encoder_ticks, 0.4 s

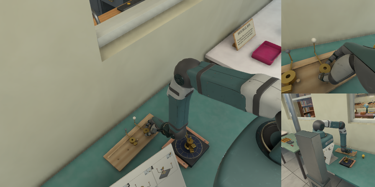R joints 6 100 85 -54 51, 570 -16 27, 41 43 -81, 72 -69 0, 16, tips 16 25 125, 16 69 126, 6 43 74. Torso joints 953. Base. Camera 94 458 1062, 49 -46 -74, -71 -71 -3
2114,3183,3013,1431,2624,16,16,25,125,16,69,126,6,43,74,953,0,0,2048

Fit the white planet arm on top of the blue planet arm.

2115,3172,3027,1427,2623,0,16,34,122,16,57,123,6,43,69,953,0,0,2048
